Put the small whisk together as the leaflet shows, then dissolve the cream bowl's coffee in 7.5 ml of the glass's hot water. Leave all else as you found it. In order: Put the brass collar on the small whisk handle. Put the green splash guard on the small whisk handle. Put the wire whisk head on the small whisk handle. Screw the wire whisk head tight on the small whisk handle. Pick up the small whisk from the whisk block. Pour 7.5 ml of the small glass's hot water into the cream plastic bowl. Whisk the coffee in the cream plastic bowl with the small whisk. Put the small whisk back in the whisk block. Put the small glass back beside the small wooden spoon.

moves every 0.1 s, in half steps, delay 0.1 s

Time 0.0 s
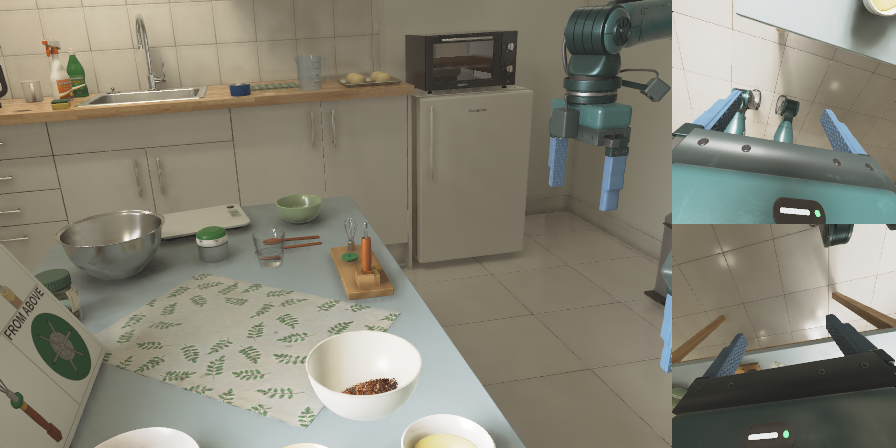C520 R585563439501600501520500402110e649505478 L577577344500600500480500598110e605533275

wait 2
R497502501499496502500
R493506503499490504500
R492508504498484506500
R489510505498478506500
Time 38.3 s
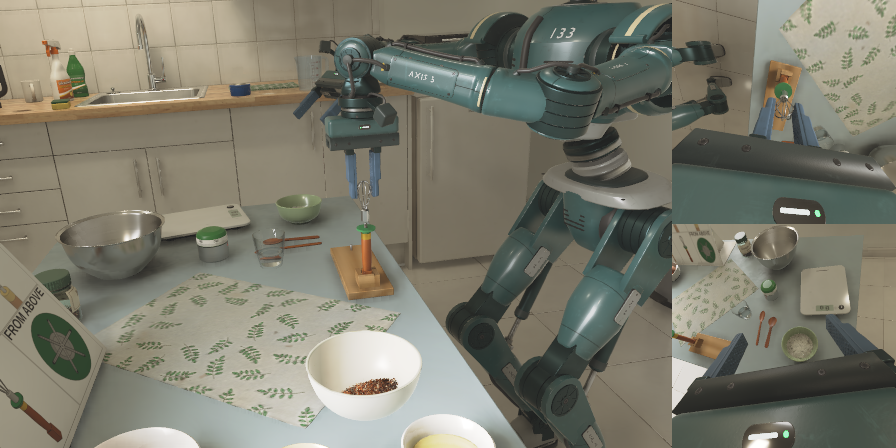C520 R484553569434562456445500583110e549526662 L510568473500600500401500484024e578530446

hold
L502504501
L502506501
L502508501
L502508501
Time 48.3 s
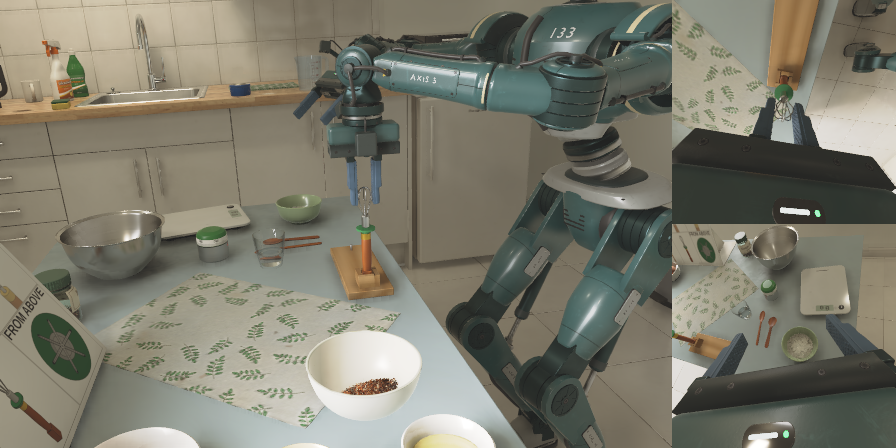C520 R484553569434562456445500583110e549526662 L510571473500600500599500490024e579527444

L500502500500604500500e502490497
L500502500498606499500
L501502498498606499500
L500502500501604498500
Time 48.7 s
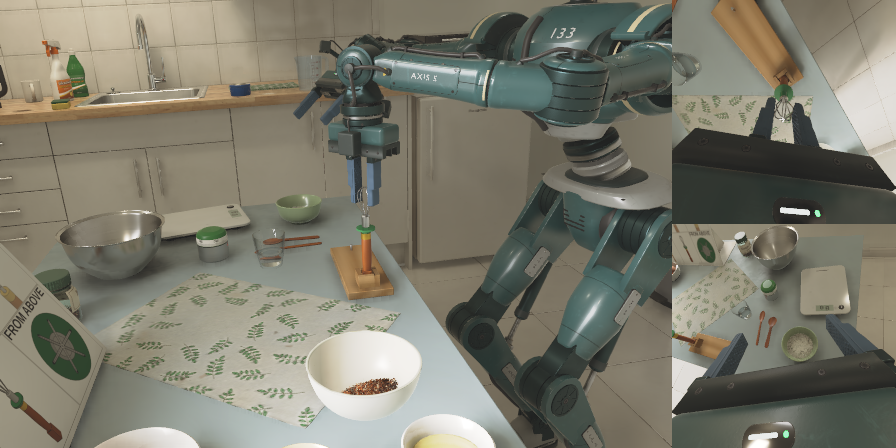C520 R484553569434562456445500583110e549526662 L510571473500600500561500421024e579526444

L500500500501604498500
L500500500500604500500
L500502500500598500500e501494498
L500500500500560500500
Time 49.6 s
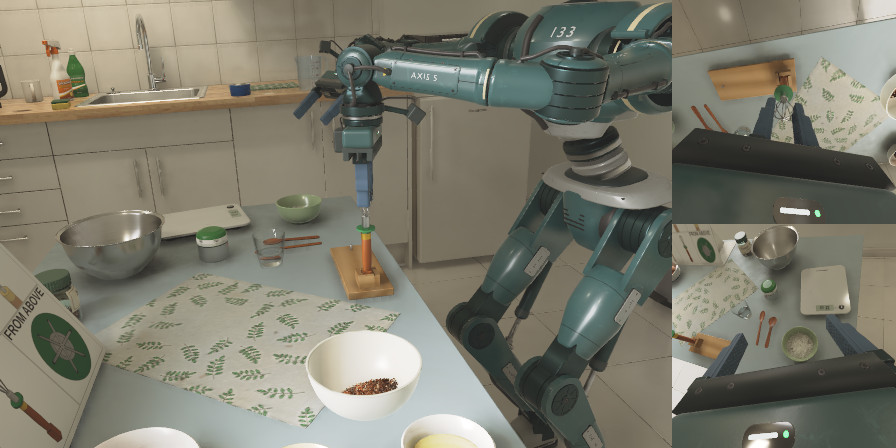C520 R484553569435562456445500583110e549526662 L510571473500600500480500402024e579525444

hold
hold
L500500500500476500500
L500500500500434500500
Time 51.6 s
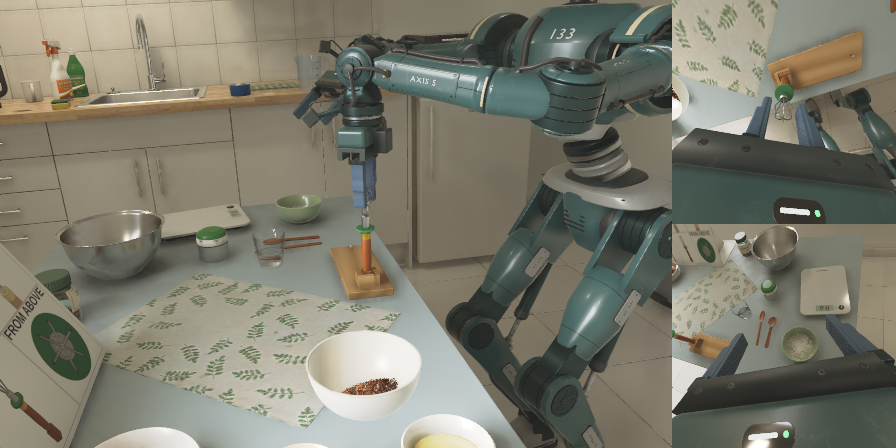C520 R484552569434562456445500583110e549526662 L510571473500600500519500598034e579529445

L500502500500396500500
L500500500500394500500e499504502
L500500500500396500500
L500500500500398500500
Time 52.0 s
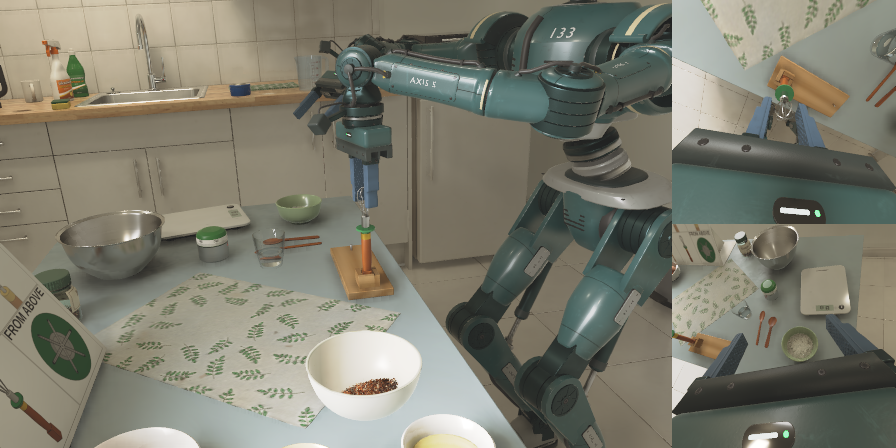C520 R484553569435562456445500583110e549526662 L510571473500600500443500582034e578530445

L500500500500394500500e499504502
L500500500499396502500
L500500500499396502500
L500500500500396500500
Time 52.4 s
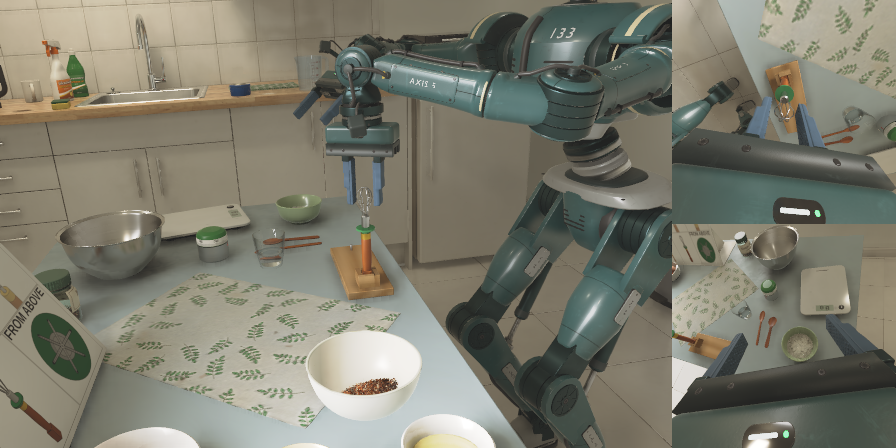C520 R484553569434562456445500583110e549526662 L510571473500600500401500516034e578532446

L500500500500418500500e499502502
L502500501500462500500
L500500500
hold
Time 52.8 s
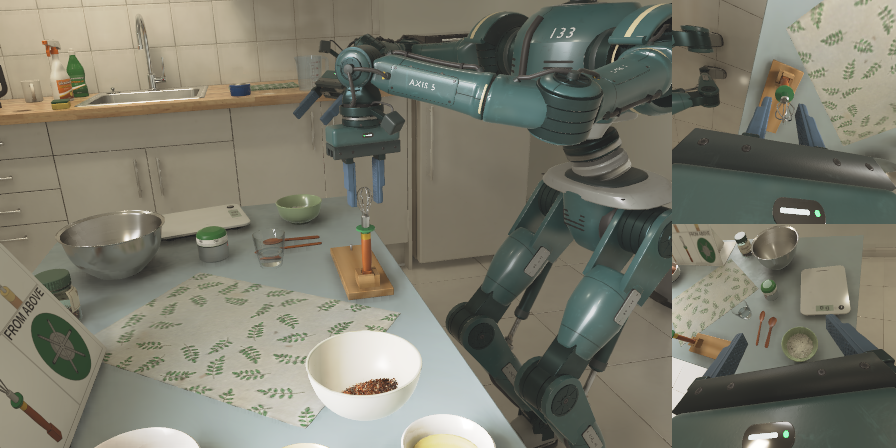C520 R484553569434562456445500583110e549526662 L510571473500600500405500469034e578532446

hold
L500500500500500500487
hold
hold
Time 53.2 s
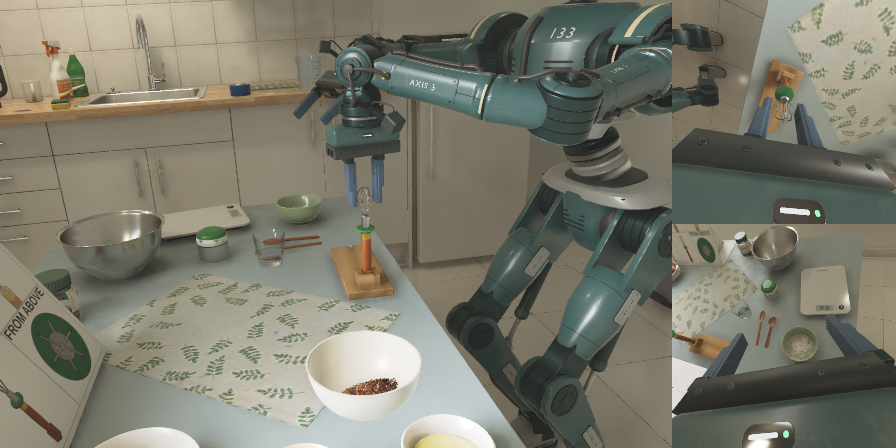C520 R484553569434562456445500583110e549526662 L510571473500600500405500469025e578532446

hold
L500500500500524500500
L500500500500568500496
L500500500500596500500
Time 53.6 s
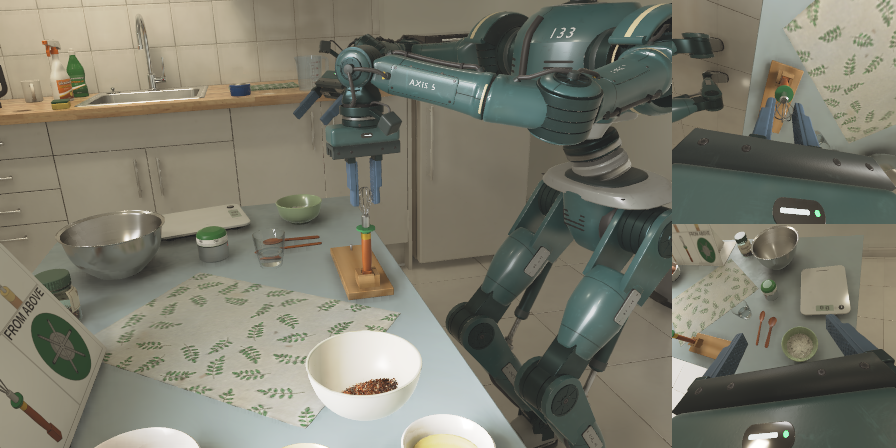C520 R484553569434562456445500583110e549526662 L510571473500600500400500493024e578532446

L500500500500602500500
L500500500500604500500e501486496
L500500500501606498500
L500500500501606498500
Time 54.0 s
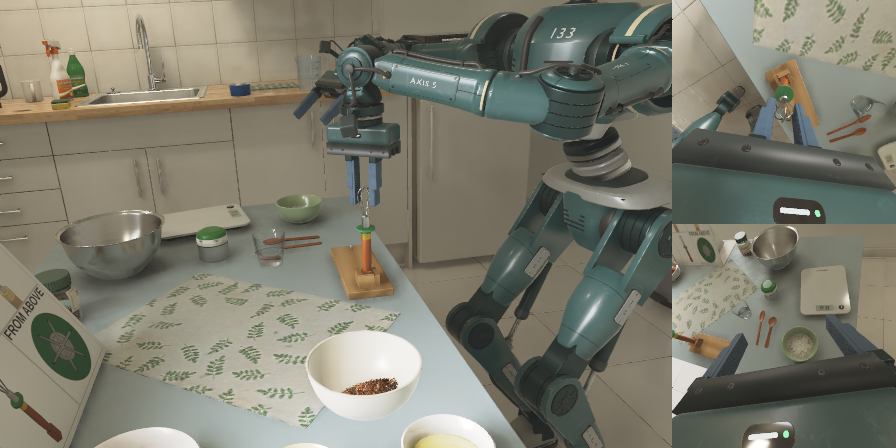C520 R484553569434562456445500583110e549526662 L510571473500600500425500566024e578530445

L500500500500604500500
L500500500500606500500
L500500500501606498500
L500500500501604498500e501490498
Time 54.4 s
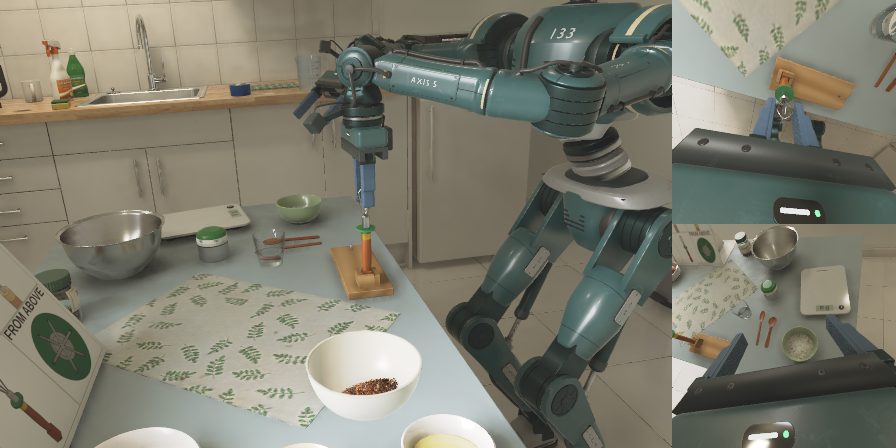C520 R484553569434562456445500583110e549526662 L510571473500600500495500600024e578530445

L502500501500606500500
L500500500500604500500
L500500500498604499500
L500500500498606499500
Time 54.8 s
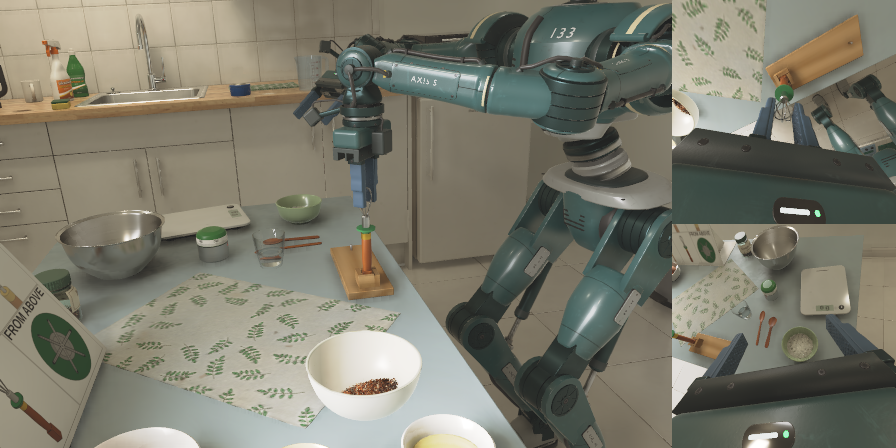C520 R484553569434562456445500583110e549526662 L510571473500600500569500572024e579528445

L500500500500604500500e502490497
L500500500500604500500
L500500500500604500500
L500500500500606500500
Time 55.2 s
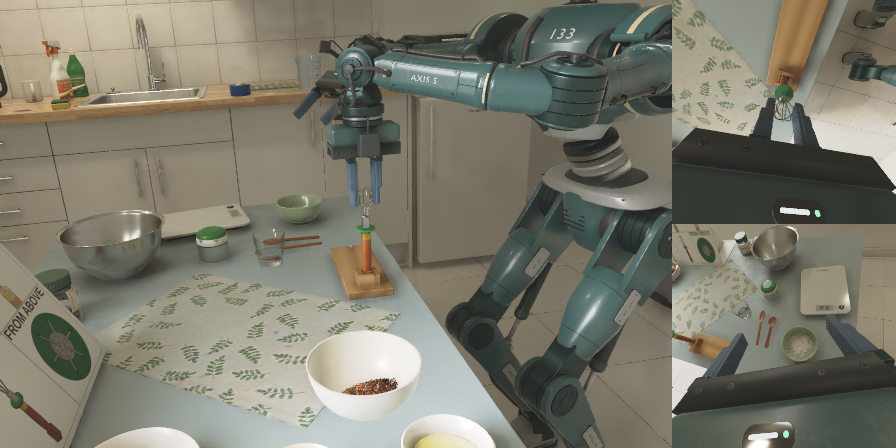C520 R484553569434562456445500583110e549526662 L510571473500600500600500500024e579527444

L500500500501604498500
L500500500499604497500
L502500501498604499500e500494500
L500500500500606500500
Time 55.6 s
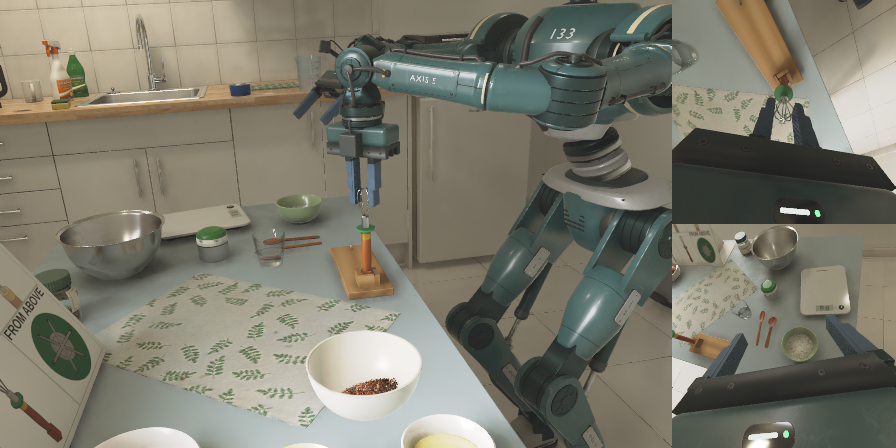C520 R484553569434562456445500583110e549526662 L510571473500600500569500428024e579527444

L501500498500604500500
L500500500500604500500e501494498
L500500500500604500500
L500500500500580500500
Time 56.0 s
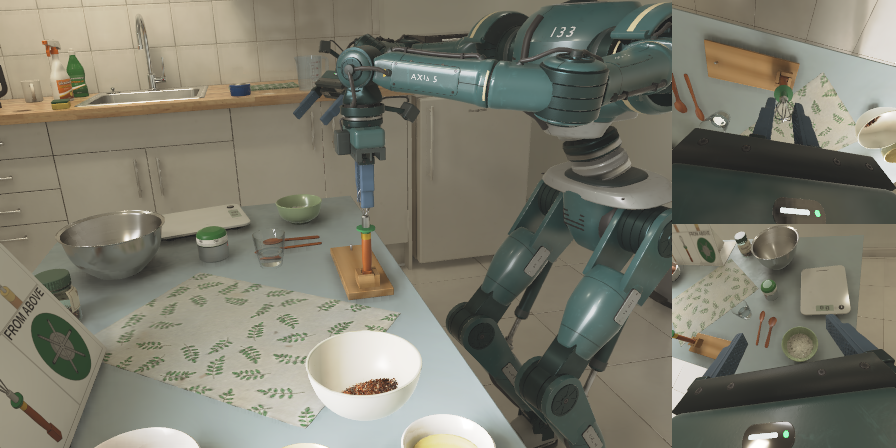C520 R484553569434562456445500583110e549526662 L510572473500600500497500400024e579526444

L500500500500540500500
hold
hold
L500500500500500500510
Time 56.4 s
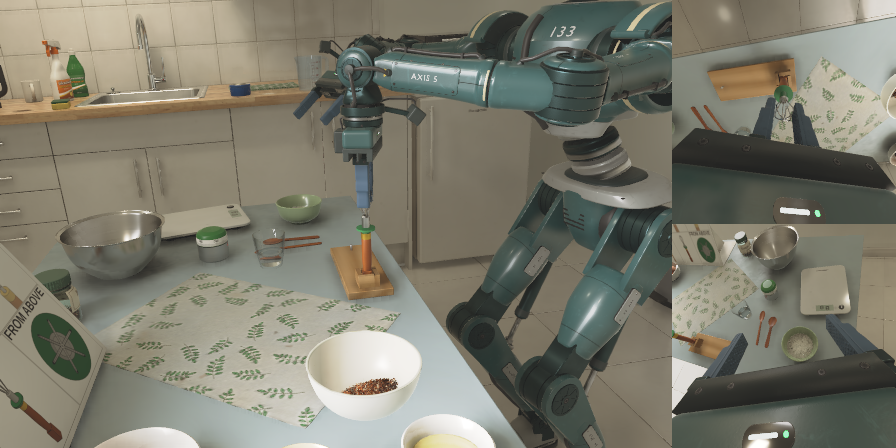C520 R484553569435562456445500583110e549526662 L510572473500600500479500402024e579526444

hold
hold
hold
R503504495500500500460 L500500500500492500500
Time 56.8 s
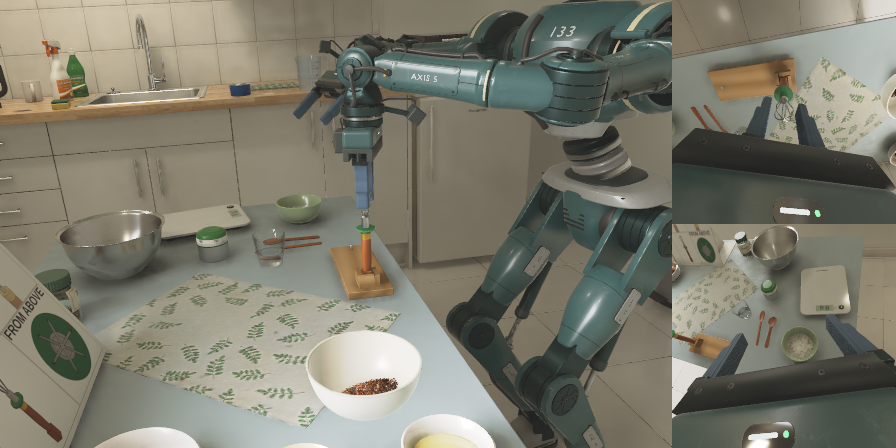C520 R484553569434562456445500583110e549526662 L510572473500600500479500402034e579526444

R522522467500500500460 L500500500500454500500
R544542435499498502460 L500500500500416500500e500496500
R551552421499498502460 L500502500500400500500
R552554419499500502460 L500500500500394500500
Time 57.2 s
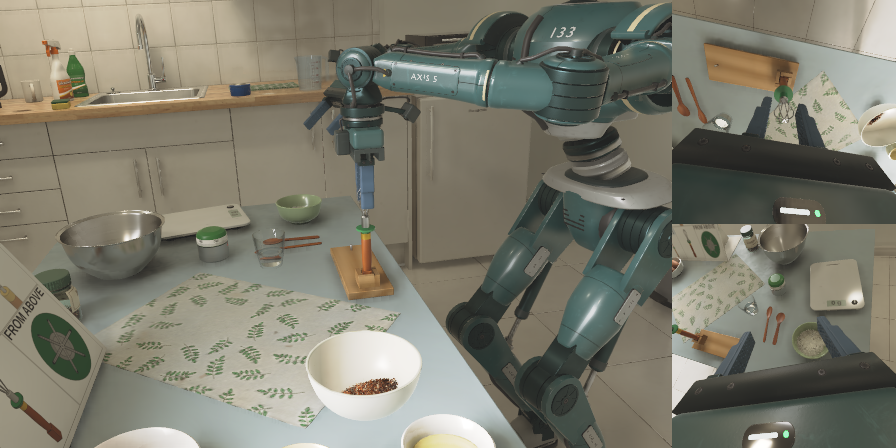C520 R492560557434561455444500583079e542531655 L510572473500600500532500405034e579526444

R554552421499500502460 L500500500500394500500
R554552421499498502462 L500500500500394500500
R554552421 L500500500500394500500e500498500
R553552422501498503500 L500500500499394502500
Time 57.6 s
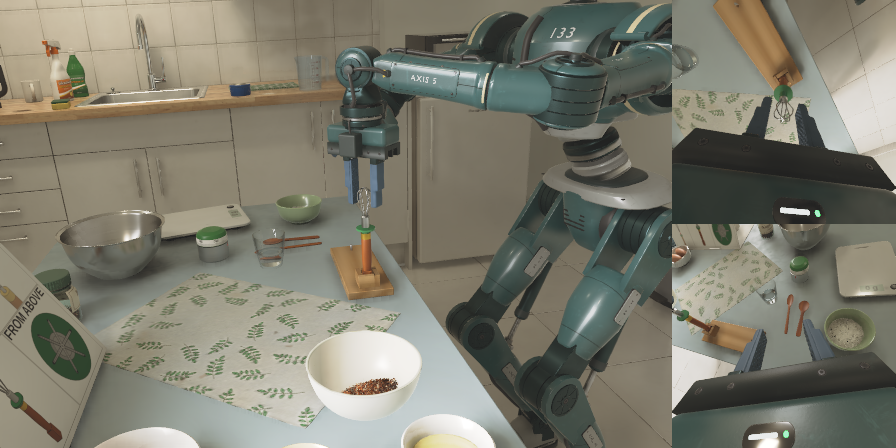C520 R504572539434560454443501582043e531542639 L510572473500600500591500458034e579526444

R552552424 L500500500499396502500
R553552422499498502500 L500500500502396501500
R553552422 L500500500500398500500
R551552421499498502500 L500500500500396500500
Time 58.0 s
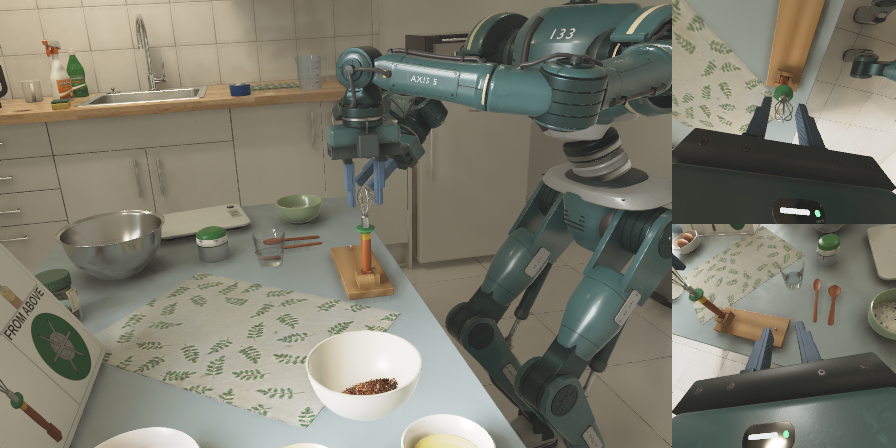C520 R516583522434558453442500582032e528554618 L510572473500600500593500536034e579528444

R539546428 L500500500500394500500e499502502
R523542434499498502500 L500500500500394500500
R498534446 L500500500500396500500
R478530454 L502502501500396500500e500502500
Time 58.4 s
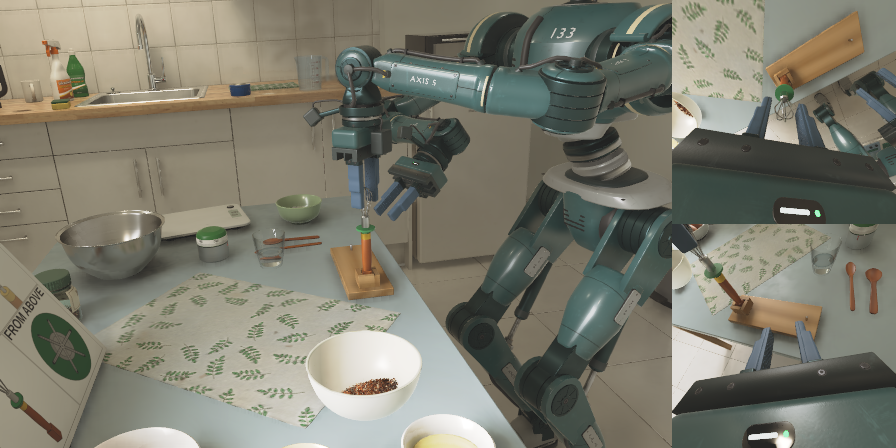C520 R521593507433557452442500581032e529562603 L510572473500600500538500592034e578529445

R464524461 L500500500499396502500
R461516469 L500498500499396502500
R472508481 L500500500500396500500
R487504491 L500500500502396501500e501500498
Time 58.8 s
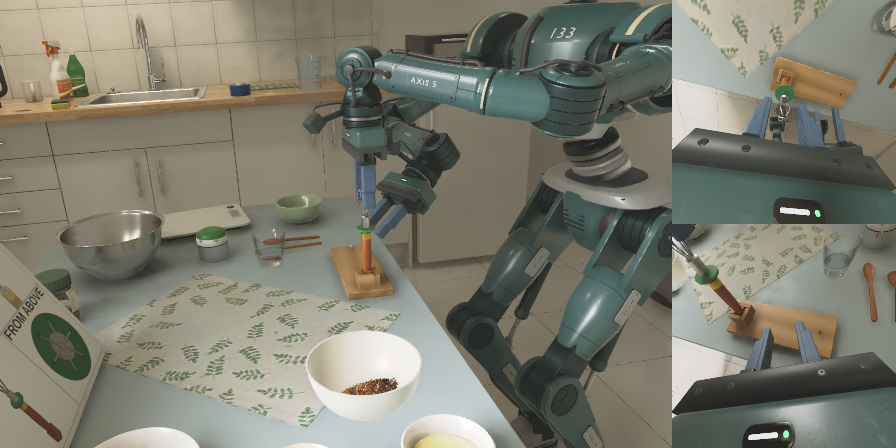C520 R514597500433557452442500581032e529562598 L510572473500600500460500592034e578530445

R494502498 L500500500502396501500
L500500500500394500500
L500502500500396500500
L500500500499396502500
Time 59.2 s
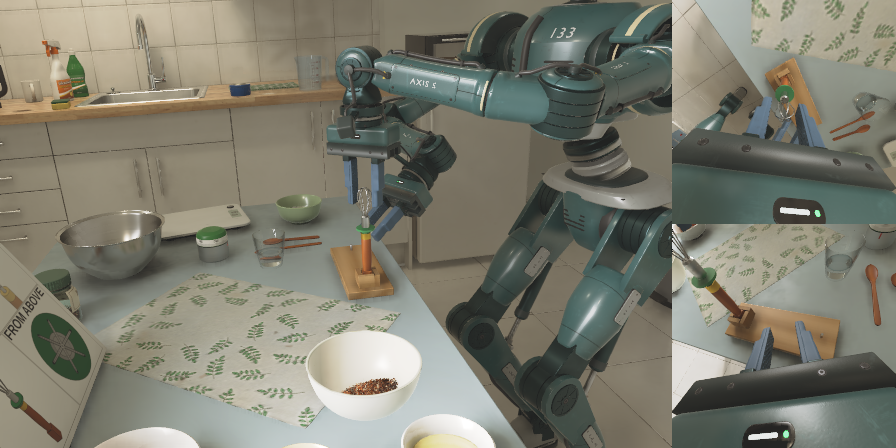C520 R513597500434557452441500581032e529562598 L510572473500600500406500535034e578531445

L500498500499396502500
L500500500500404500500e499502502
R500500500 L500502500500440500500
L500500500500478500500
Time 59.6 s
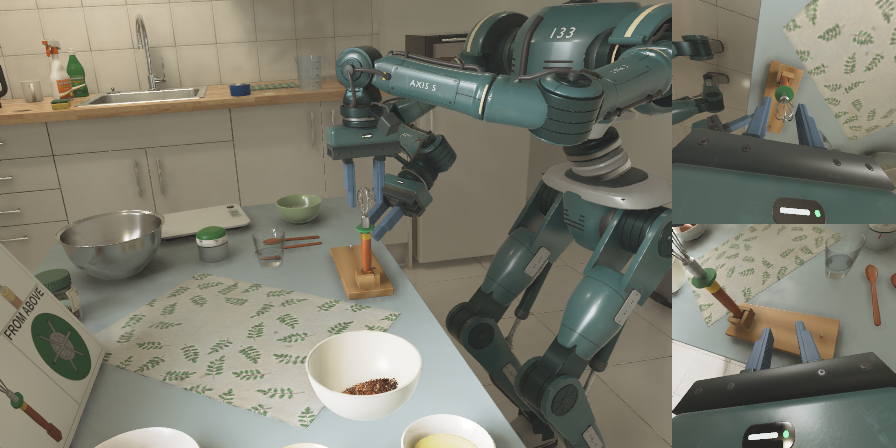C520 R513597500434557452441500581032e529562598 L510572473500600500405500470034e578532446

hold
hold
L500500500500500500487
hold
hold
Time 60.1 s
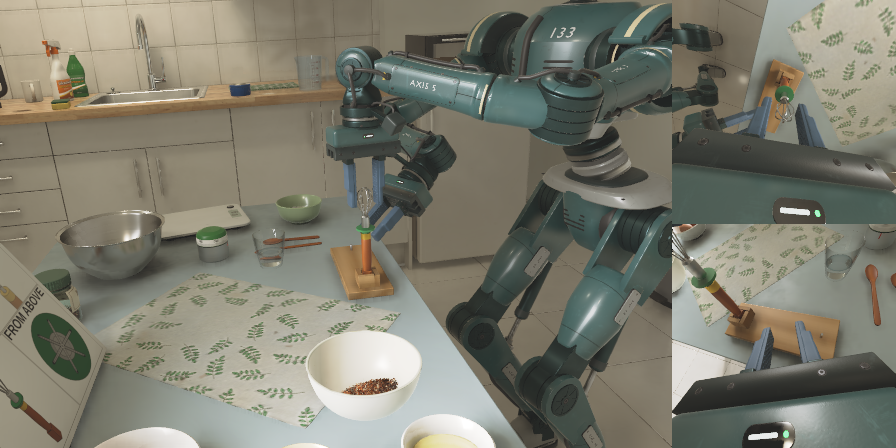C520 R513597500434557452441500581032e529562598 L510572473500600500405500468026e578532446

hold
L500500500500508500500
L500500500500546500496
L500500500500586500500
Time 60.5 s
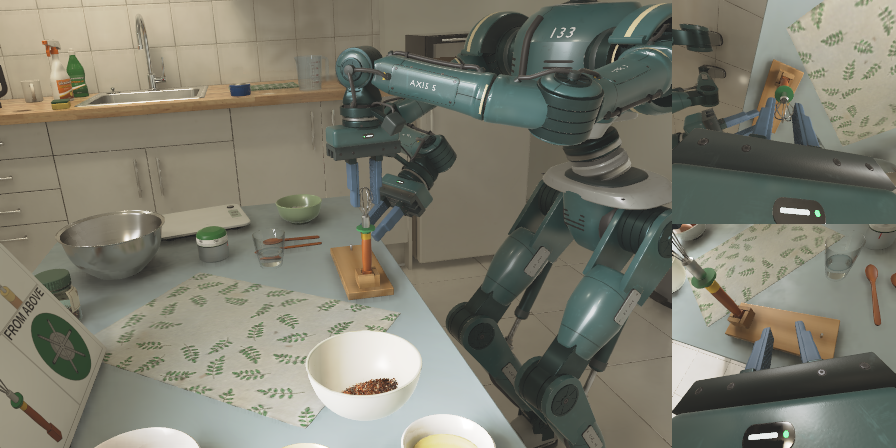C520 R513597500434557452441500581032e529562598 L510572473500600500403500476024e578532446

L500500500500600500500
L500500500500604500500
L500500500501604498500e498490499
L500500500501606498500
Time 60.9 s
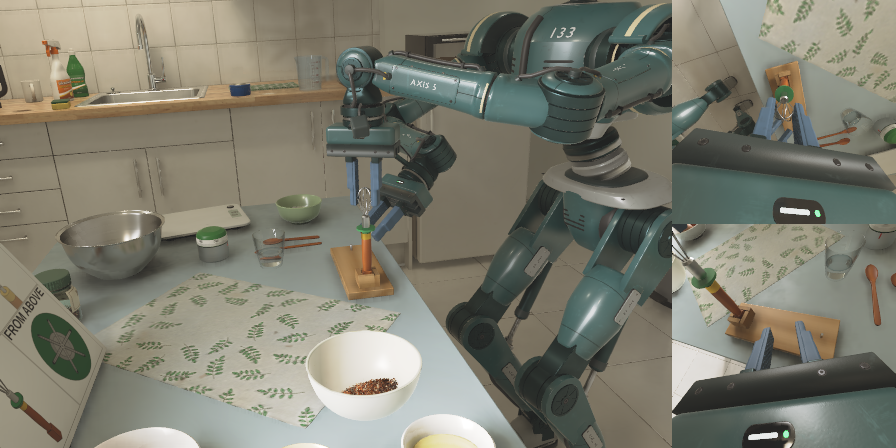C520 R513597500434557452441500581032e529562598 L510572473500600500413500549024e578531445

L500500500500606500500
L500500500500606500500
L500500500498606499500e501490498
L500500500498604499500
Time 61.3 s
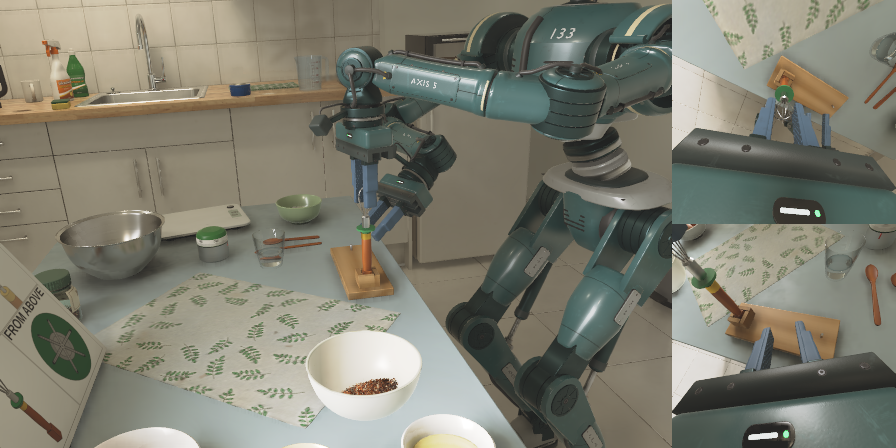C520 R513597500434557452441500581032e529562598 L510572473500600500476500597024e579529445

L500500500500604500500
L500500500501604498500
L500500500498604499500e501488498
L500500500500604500500
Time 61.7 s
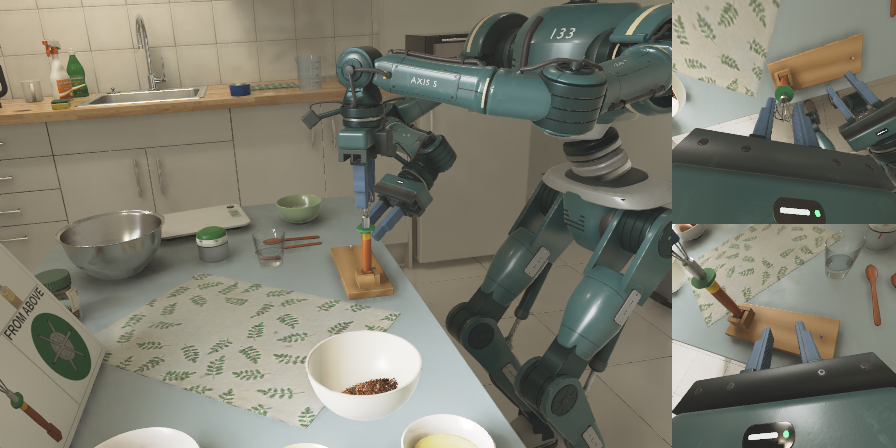C520 R513597500434557452441500581032e529562598 L510572473500600500554500584024e579528445

L500500500500604500500
L500500500500606500500
L500500500498604499500
L500500500500604500500
